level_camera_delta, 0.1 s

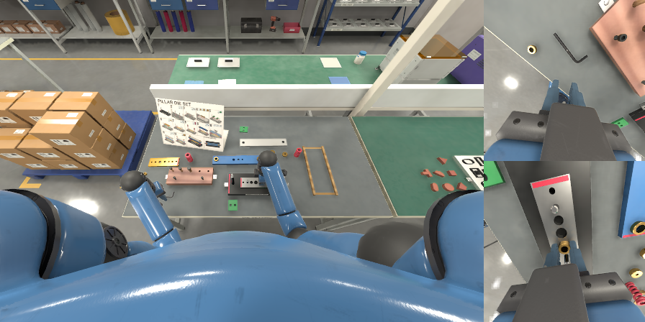R 104 787 333, 0 100 0, 0 0 100, 22. L -381 750 221, 0 100 0, 82 0 57, 23. Base. Head 0 60. Camera 848, 0 87 50, 100 0 0

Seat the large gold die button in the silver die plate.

R500503499500500500478 L500500500 B500500500
